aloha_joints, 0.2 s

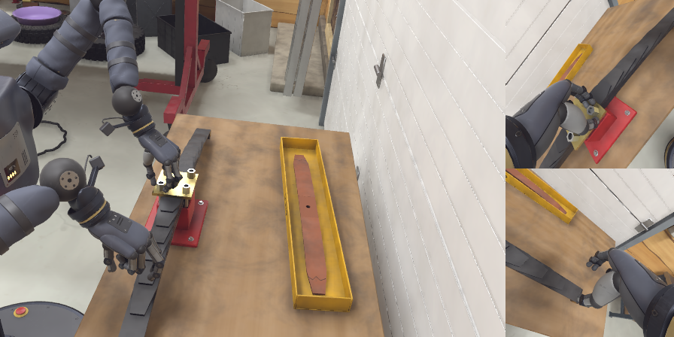R joints 96 70 -73 121 -105 85 -129, 493 -287 200, 0 0 -100, 100 0 0, 61, tips 15 9 125, 24 85 126, 6 85 126, -10 40 66, -22 39 60. L joints 147 24 -140 129 77 -35 85, 454 77 145, 0 0 -100, -94 35 0, 26, tips 15 -26 124, 24 -67 125, 6 -67 125, -10 -40 66, -22 -39 59. Torso joints 595. Base. Camera 731 -982 892, -4 85 -53, 99 10 8
[2.574, 0.427, -2.443, 2.248, 1.352, -0.603, 1.481, 0.27, 0.015, -0.026, 0.124, 0.024, -0.067, 0.125, 0.006, -0.067, 0.125, -0.010, -0.040, 0.066, -0.022, -0.039, 0.059, 1.674, 1.218, -1.272, 2.118, -1.838, 1.485, -2.257, 0.64, 0.015, 0.009, 0.125, 0.024, 0.085, 0.126, 0.006, 0.085, 0.126, -0.010, 0.040, 0.066, -0.022, 0.039, 0.060, 0.595, 0.000, 0.000, 0.000]

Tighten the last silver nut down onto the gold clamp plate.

[2.574, 0.427, -2.443, 2.248, 1.352, -0.603, 1.482, 0.17, 0.015, -0.031, 0.124, 0.024, -0.061, 0.125, 0.006, -0.063, 0.125, -0.010, -0.040, 0.066, -0.021, -0.040, 0.059, 1.674, 1.218, -1.272, 2.118, -1.838, 1.485, -2.258, 0.64, 0.015, 0.009, 0.125, 0.024, 0.085, 0.126, 0.006, 0.085, 0.126, -0.010, 0.040, 0.066, -0.021, 0.039, 0.059, 0.595, 0.000, 0.000, 0.000]
